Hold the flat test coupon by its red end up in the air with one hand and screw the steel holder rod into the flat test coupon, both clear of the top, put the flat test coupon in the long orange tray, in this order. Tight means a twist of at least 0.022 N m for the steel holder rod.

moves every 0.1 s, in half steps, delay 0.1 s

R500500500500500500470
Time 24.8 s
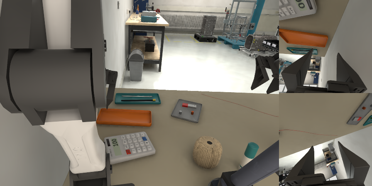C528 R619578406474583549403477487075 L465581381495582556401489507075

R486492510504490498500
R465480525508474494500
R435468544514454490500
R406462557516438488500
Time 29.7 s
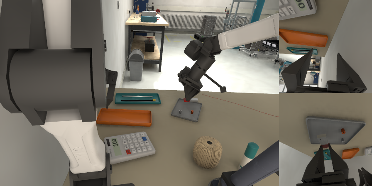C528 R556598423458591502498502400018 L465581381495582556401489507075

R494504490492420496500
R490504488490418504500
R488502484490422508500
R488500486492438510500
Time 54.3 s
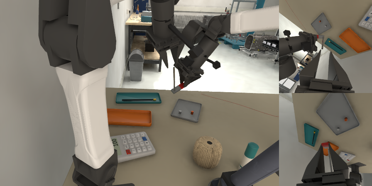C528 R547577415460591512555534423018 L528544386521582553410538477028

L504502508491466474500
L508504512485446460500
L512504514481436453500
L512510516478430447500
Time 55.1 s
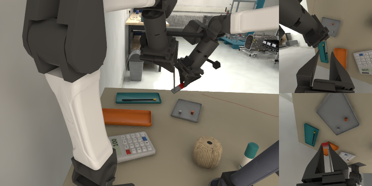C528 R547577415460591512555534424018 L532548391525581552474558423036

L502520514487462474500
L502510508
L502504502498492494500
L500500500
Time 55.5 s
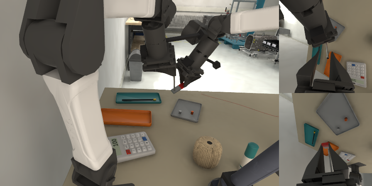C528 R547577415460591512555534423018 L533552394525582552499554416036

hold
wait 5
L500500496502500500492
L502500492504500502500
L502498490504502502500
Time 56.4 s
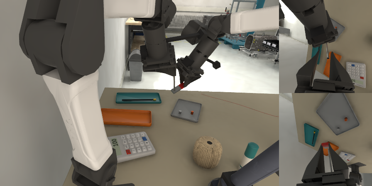C528 R547577415460591512555534424018 L533552394525581552500554416029

L502498490504502502500
L500498494504500502500
hold
hold
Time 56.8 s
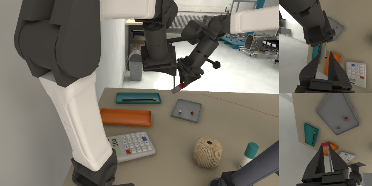C528 R547577415460591512555534424018 L533551392524581554499556417028

hold
L500498500508524516472
L500498500517550534500
L504498500526580553500
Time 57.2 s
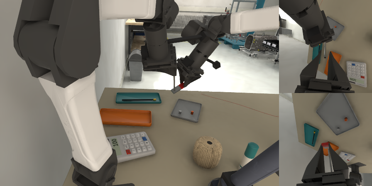C528 R547577415460591512555534424018 L533552392524581554494557418014

L502498500530598565500
L502496500532608571500
L498496502534608573500
L500494502534610573500
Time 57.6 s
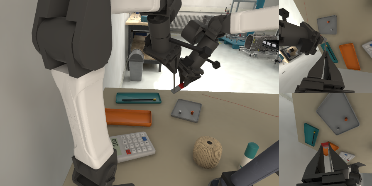C528 R546577415460591512555534424018 L533552392524581554431553451005

L500492502534610573500
L500492502534610573500
L502492502534610571500
L502490502534612571500
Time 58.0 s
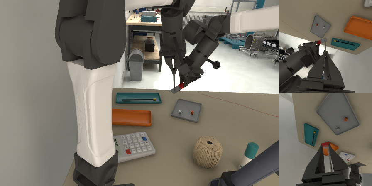C528 R546577415460591512555534424018 L533552392523581554403513522005

L502490502534612571500
L502492502534612571500
L504492502534610571500
L504494502534610571500
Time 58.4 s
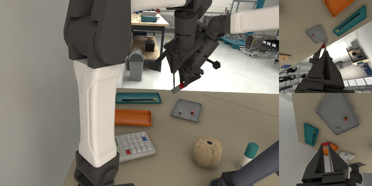C528 R546577414460591512554534423018 L533552392523581554448464578005

L504494500534612571500
L502496500534612571500
L504496500534612573500
L504498500534612573500
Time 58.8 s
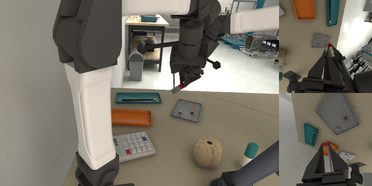C528 R547577414460591512554534423018 L533552392523581554531441574005

L502500500530604569500
L506500498521572545500
L506502498509536522500
hold
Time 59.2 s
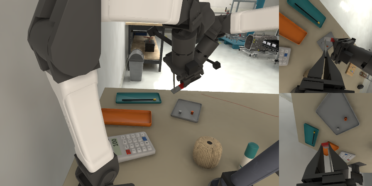C528 R546577414460591512554534423018 L533551392523580555587458525005

L504502498500504500500
hold
L502502500498498496517
L502502500491478482500
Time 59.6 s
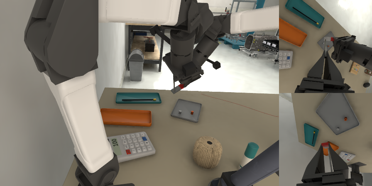C528 R547577414460591512554534423018 L533551392523580555589460521005

L502502500485452466500
L502500502476424447500
L504500500470404435500
L504498498468394427500
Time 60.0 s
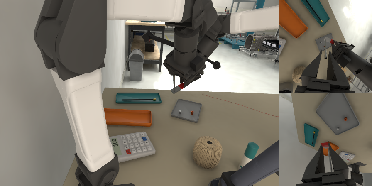C528 R546577414460591512554534423018 L533551392524580555564445554022

L504500496468392425500
L502500498466390425500
L500500500466390425500
L502500502466390427500
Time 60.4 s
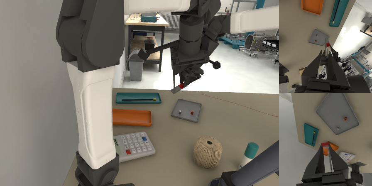C528 R547577414460591512554534423018 L533551392524580555484448584022

L500500500466390425500
L502500500466390425500
L500500500466390425500
L500500500466390427500
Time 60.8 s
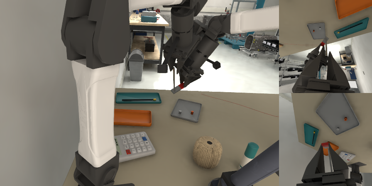C528 R546577414460591512554534423018 L533551392524580555415490552022

L500498500466390425500
L500498498468390425500
L498498498468390425500
L498498500468390425500
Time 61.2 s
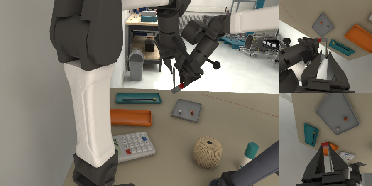C528 R546577414460591512554534423018 L533552392524580554410539482022

L500498500466390425500
L500500500466390425500
L500500500468396429500
L496500502479428451500
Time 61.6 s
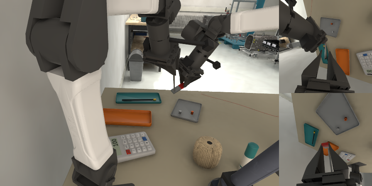C528 R546577414460591512554534423018 L534551392524581554471559425022

hold
L500498500500492494500
hold
hold
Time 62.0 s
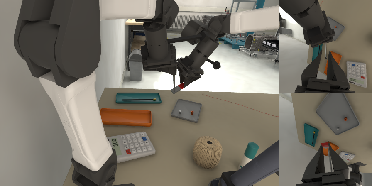C528 R546577414460591512554534423018 L533551392524580554498556417022

L500498498506524516478
L500498498515550534500
L504498500523578551500
L502498500530598565500
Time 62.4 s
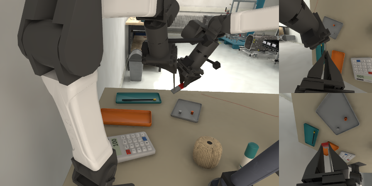C528 R546577414460591512554534423018 L533552392524581554474559423005

L502496500532608571500
L500496502534610573500
L500494502534610573500
L500494504534610571500
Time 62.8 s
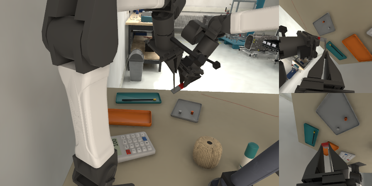C528 R546577414460591512554534423018 L533552391524581554412541476005

L502492504534610571500
L502492502536610571500
L502492502536610571500
L502492502534610571500
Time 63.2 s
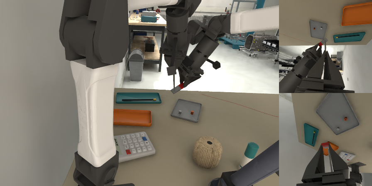C528 R546577414460591512554534423018 L533552392523581554412494548005

L504490504534612573500
L504492502534612571500
L504494502534612573500
L504496502534612571500
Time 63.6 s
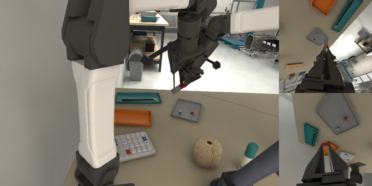C528 R546577414460591512554534423018 L533552392523581554478451584005

L504496502534612573500
L504498502534612573500
L504498502534612573500
L504500500532606569500
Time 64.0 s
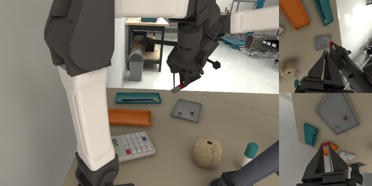C528 R546577414460591512554534423018 L533551392523581554559444558005

L506502498521574547500
hold
L504502498
hold
